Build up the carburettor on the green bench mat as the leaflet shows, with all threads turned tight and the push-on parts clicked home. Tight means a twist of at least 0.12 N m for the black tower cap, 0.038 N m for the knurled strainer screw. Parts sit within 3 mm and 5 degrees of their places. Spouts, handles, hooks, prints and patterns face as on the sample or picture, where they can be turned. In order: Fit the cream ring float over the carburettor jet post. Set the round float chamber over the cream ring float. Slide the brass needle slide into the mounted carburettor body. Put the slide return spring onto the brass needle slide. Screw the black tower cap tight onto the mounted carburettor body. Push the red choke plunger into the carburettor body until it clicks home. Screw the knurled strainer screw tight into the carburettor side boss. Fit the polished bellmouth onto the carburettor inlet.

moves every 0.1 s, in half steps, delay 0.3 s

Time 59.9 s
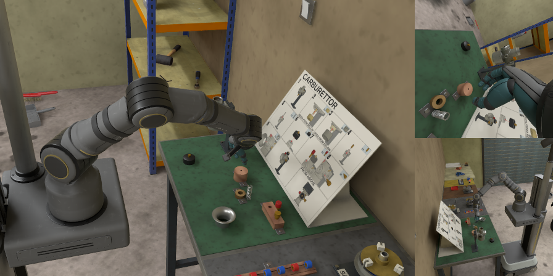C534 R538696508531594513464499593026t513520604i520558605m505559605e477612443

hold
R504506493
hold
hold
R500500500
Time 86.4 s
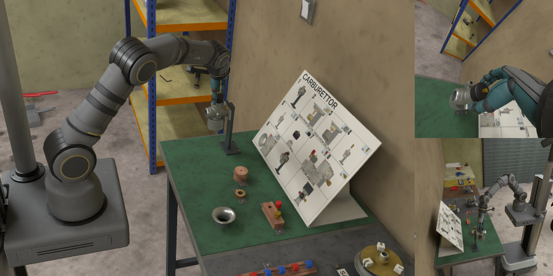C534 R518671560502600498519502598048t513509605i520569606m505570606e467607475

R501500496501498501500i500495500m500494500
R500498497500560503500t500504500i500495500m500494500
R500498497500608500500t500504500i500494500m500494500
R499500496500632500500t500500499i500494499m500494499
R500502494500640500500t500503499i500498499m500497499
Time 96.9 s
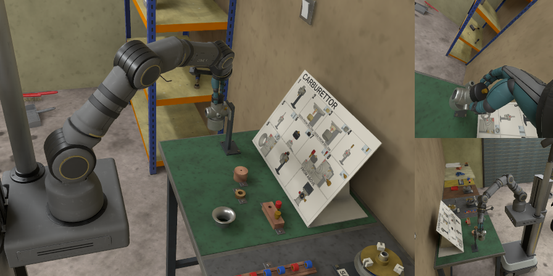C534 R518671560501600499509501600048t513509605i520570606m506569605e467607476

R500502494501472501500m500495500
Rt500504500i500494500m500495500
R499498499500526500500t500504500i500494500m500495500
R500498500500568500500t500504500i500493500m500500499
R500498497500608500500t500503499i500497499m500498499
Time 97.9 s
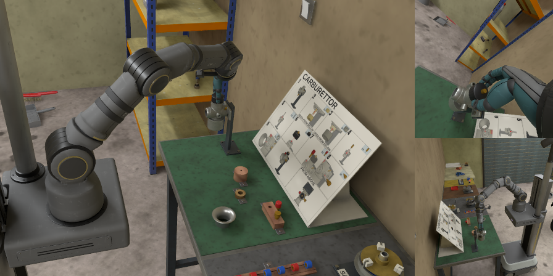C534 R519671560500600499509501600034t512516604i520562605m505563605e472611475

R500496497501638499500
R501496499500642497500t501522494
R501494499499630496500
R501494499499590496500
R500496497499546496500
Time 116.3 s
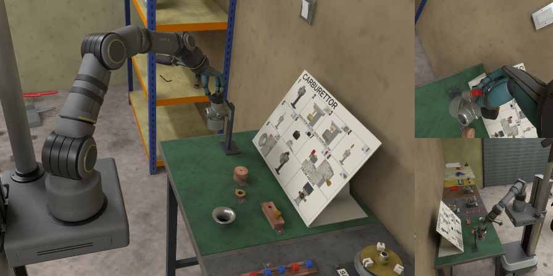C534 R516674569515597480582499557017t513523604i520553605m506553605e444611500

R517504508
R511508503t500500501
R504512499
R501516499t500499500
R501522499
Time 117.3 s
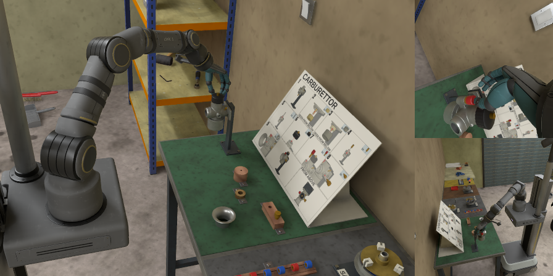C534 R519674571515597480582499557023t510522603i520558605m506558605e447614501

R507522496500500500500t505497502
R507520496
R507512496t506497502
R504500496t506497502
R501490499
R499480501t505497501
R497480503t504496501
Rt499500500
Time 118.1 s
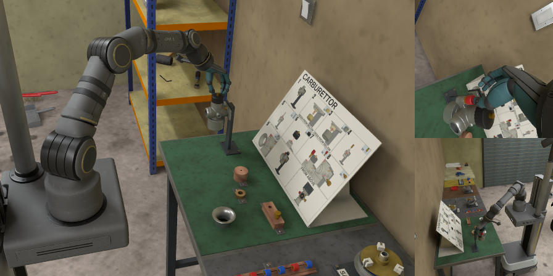C534 R520673571514597480582500557023t512522605i520558605m506558605e447614501

Rt496501499
Rt496502499
hold
R503496497t499499500i500501500m500502500
R501480499501504501500
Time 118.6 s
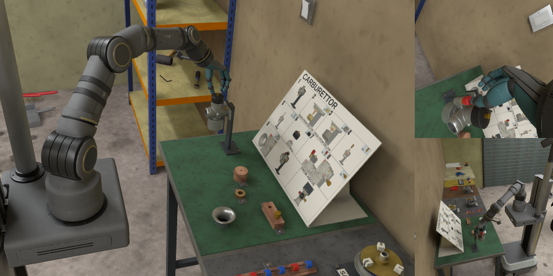C534 R519671571515597480582499557026t515519606i520558605m506558605e447613501

R503462500503508500500t500499500
R511450491503516500500i500501500
R524448476504522499500
R543454450506530500500
R555462426507536498500
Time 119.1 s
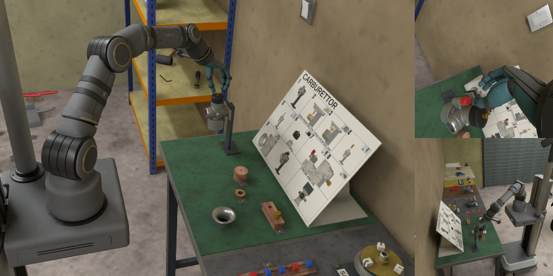C534 R519668571514597480583499555027t513520605i520559605m506559605e447613501

R564478403508542500500
R566492386508544500500
R563510377508546500500
R559520373507544498500
R550532373507544498500
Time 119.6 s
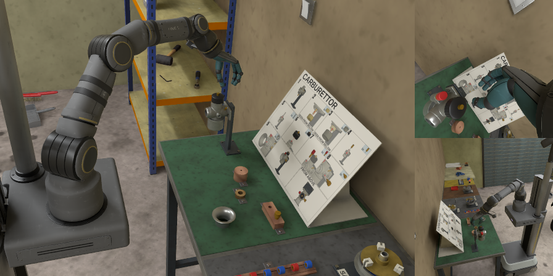C534 R527659561511598482593496536027t513519605i520559605m506560605e448611498

R546538372507544498500
R542548373508544500500
R540552375508544500500e504498493
R538560375508544500500
R536564379507544498500
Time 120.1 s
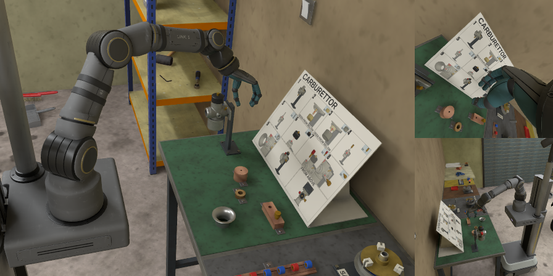C534 R539664536506599485600495504027t513519605i520559605m506560605e448606492

R535568381507544498500
R535572383507544498500
R535576386508544500500
R536580391508544500500
R539584396508546500500
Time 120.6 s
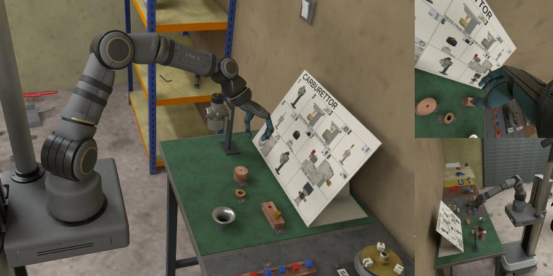C534 R547676510502599490596495473027t513519605i520559605m506560605e451606491

R541586400507546498500
R542586407507544498500
R543582416507542498500
R540572433507534498500
R532556450506528500500
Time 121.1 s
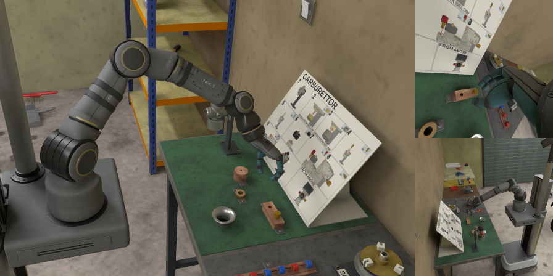C534 R554693488500600495582497443027t513519605i520559605m506560605e461614493

R518534470
R508516486501508499500
hold
hold
hold
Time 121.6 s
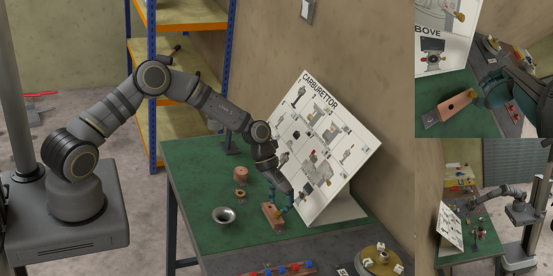C534 R562708474499600500566500424027t513519605i520559605m506560605e473625492

hold
hold
R500498500
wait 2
R500508500
R500520500501500501500
R500528500
R500528500t500504500i500497500m500497500
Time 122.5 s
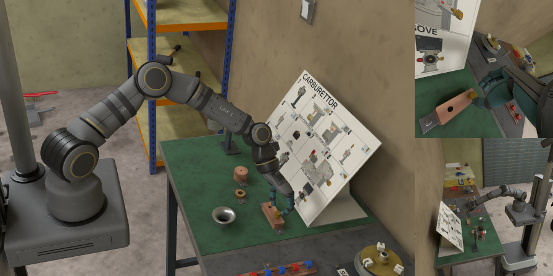C534 R562708474500600500565500424027t513519605i520559605m506560605e473626492

R501522499t500507500i500494500m500494500
R501516499
R501508499t500506500i500494500m500494500
Rt500503499i500498499m500498499
Rt500507498i499496499m500496499
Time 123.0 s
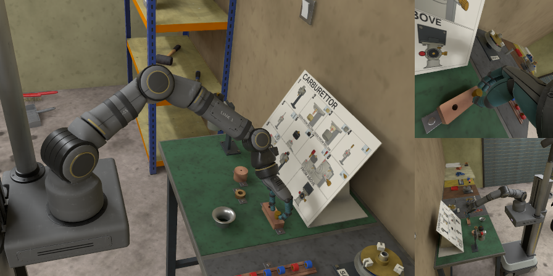C534 R562713474500600500565501424020t513523605i520556606m506556606e474628493

Rt501511496i499495498m499495497
Rm499495498
Ri499495499
R500494500
R500486500
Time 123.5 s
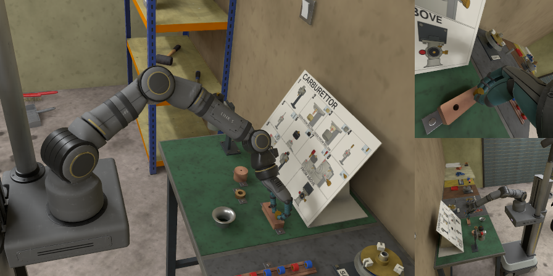C534 R562714474500600500565501424011t513528604i520552605m505552605e474629493

R500478500t500508498i499494498
R500476497
R500482497
R500490497
hold
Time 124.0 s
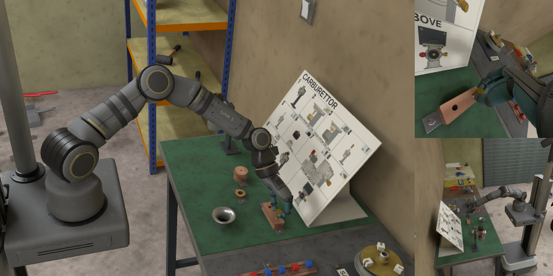C534 R562712475500600500565500424011t513528604i520552605m505552605e474628493

hold
hold
R497486503511502505500
R494474509524504510500
R488462521538506515500
R479460536544506518500
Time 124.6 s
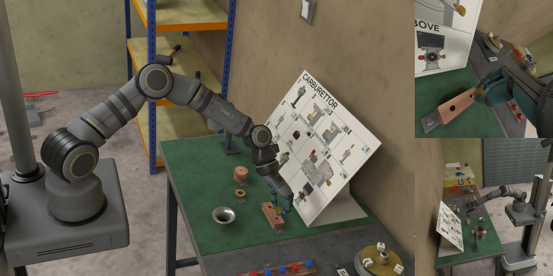C534 R562710474500600500565501424011t513528604i519552605m505551605e474627492

R470460554546506519500
R463460567546504519500
R457462578546504519500
R453462586548506519500
R449464593548506519500
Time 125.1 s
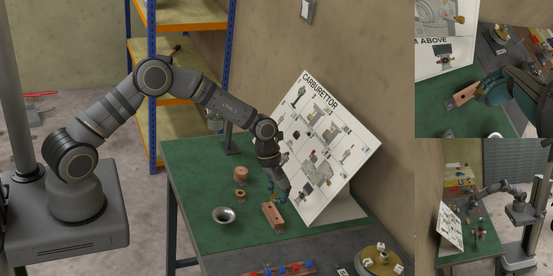C534 R558703482489596527560528425011t513528604i519552605m505551605e474618484

R448464597547506520500
R445464600546506519500
R445466600546506519500
R445468600547506518500
R446472598547506520500
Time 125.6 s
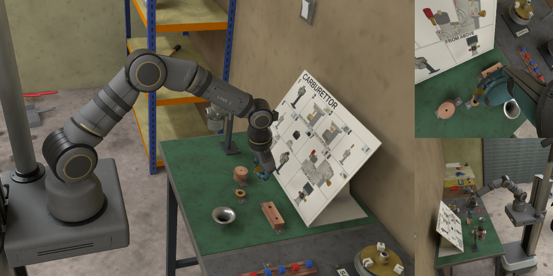C534 R547695502479579558552559438011t513528604i519552605m505551605e471611478

R449474593547506520500
R450478588547506520500
R453482583547506518500
R456486577547506518500
R460490570547506518500t500510497m501497499
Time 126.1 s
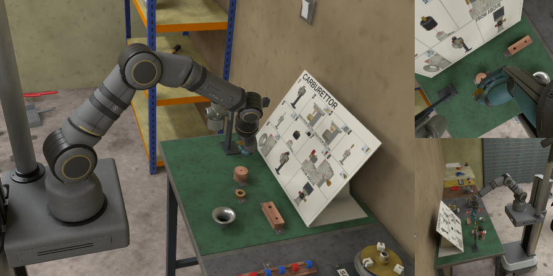C534 R536688524473552581539582460011t513528604i519552605m505551605e468607475

R463494561546506519500
R467500551546506519500
R471504541544506518500
R481504526533504512500
hold
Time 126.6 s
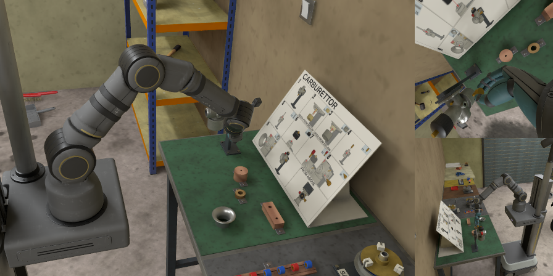C534 R527684540473519594527596488011t512528604i519552605m506552605e469607472

hold
hold
hold
R500502500500498500500
R499504501
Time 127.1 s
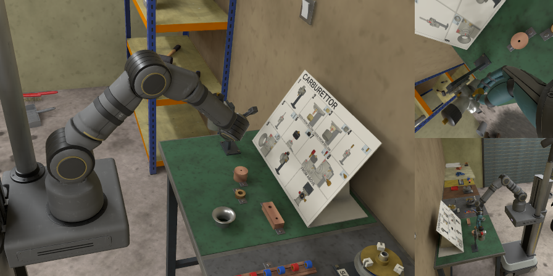C534 R524684544474500597520598505011t512528604i520552605m506552605e473610470

R497504500500496500500
R497504500
R496502504
R497500509
R496500513
R497498514
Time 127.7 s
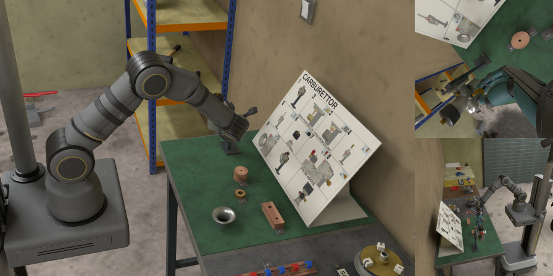C534 R523685545472501596520598505011t512528604i520552605m506552605e474610470

R497500511
R499498507499498507500t502509497
R499500504491498541500
R500500503477498581500
R500500503466500612500
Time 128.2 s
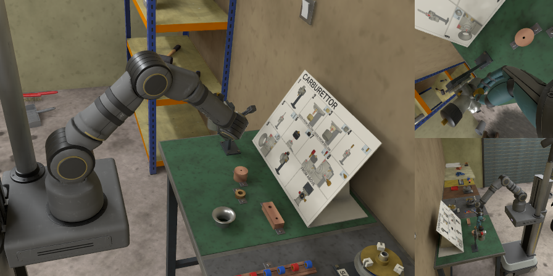C534 R523685547472501596520598505011t512528604i520552605m506552605e474611471

R500500503461500624500
R500500503460500628500
R499500501462498622500
R497500500473498588500
hold
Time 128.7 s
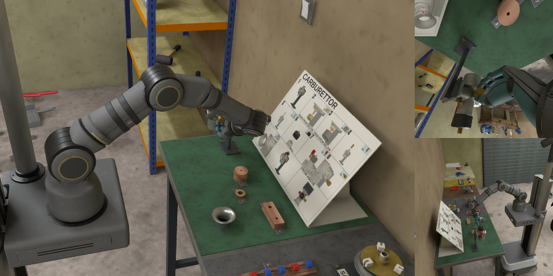C534 R523685547472500596459590488011t512528604i520552605m506552605e480621475

hold
hold
R499500501
hold
hold
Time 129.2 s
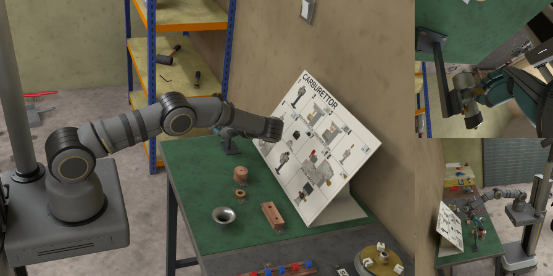C534 R523685547471500596423559476011t513528604i519552605m506551605e488639478

R497500500t501508498i500497499m499498499
Rt500503500i500499500m500499500
Rt500499500i500501500m500501500
R497498500503500491500t500499500i500502500m501502500
R499498501515500456500t500499499i500503500m500503500
R500498500527500412500t500498499i500503500m500503500e457390495
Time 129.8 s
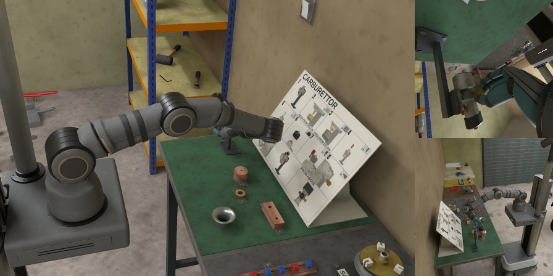C534 R523685547471500596423559477012t512527605i520552605m505551605e488640478

R499498499538500378500t500497500i500503500m500504500
R499498496540500364500
R500498494542500362500t500497500i500502500
R500500497540502364500t500498500m500502500
R500500497538502372500
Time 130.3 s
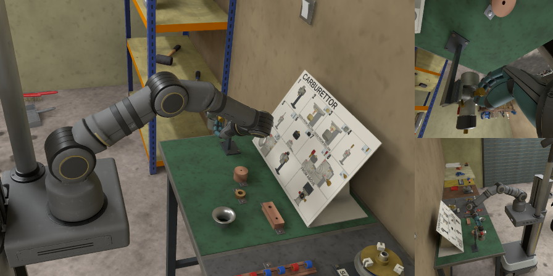C534 R522685548472499596460591489019t512524604i520555605m506556605e483626477

R499502496533502379500i500501500e485472461
R499502496531500385500
R499504496532500386500e510510496
R501502499532502384500
R503502497536502376500
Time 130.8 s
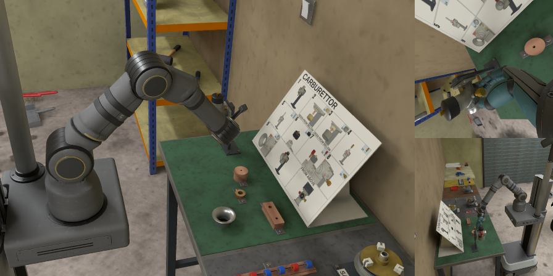C534 R522685548471498596549585517024t512521604i520557605m506558605e474610468

R504500499539504368500
R504500499542502362500
R504498499543502361500
R503498497543502361500
R500500497542500371500t501503500i500498500m499498500
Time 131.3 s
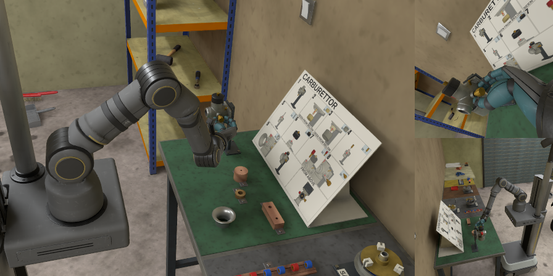C534 R522685548470500596595512529024t512521604i520558605m506558605e479616469

R497500497530500409500t501504500i500497500m499496500
R499500499514498460500i500497500
R499498499491500533500t500503500i500496500m500496500
R500498500473500588500t500503500m500496500
R499498499464500624500i500496500
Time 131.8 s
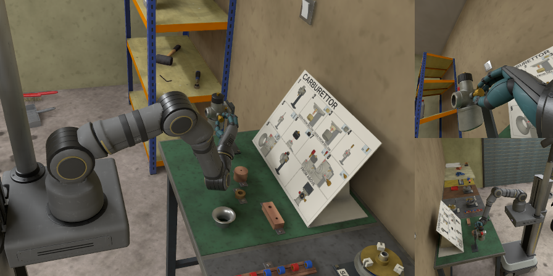C534 R523685548472500596567429520019t513524604i520556605m505556605e489638475

R499498499460500636500t500498500i500496500m500496500
R499500499458500638500i500496500m500496500
R500500497458500638500t501500500i500499500m500501500
R499500499460500631500t501506499m500499499
R499498499462500622500t501511498i499497499m500496498
